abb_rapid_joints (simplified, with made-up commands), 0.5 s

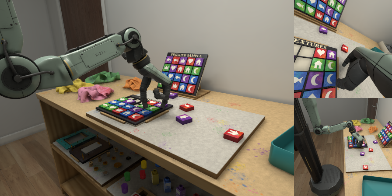R joints 6 -4 110 -13 -81 22, 504 -72 76, -15 4 -99, 86 -50 -15, 32, tips 19 21 148, 20 92 150, 8 52 89, -14 48 80. Torso joints 798. Base. Camera -26 -542 348, 68 65 -33, 68 -73 -5
MoveAbsJ [6.3,-4.3,110.4,-12.9,-80.6,22.2], v10, fine, tool0;
g_MoveTo 32.0;
Set_thumb [19.0,20.9,148.2];
Set_index [19.7,91.8,149.8];
Set_middle [8.3,52.1,89.2];
Set_ring [-13.7,48.4,79.6];
Set_torso [798.4];
Set_base [0.0,0.0,0.0];

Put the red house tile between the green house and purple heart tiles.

MoveAbsJ [19.3,3.1,100.8,-22.8,-79.5,40.7], v300, fine, tool0;
g_MoveTo 32.3;
Set_thumb [19.1,20.7,148.2];
Set_index [19.7,91.6,149.8];
Set_middle [8.3,52.1,89.3];
Set_ring [-13.8,48.4,79.8];
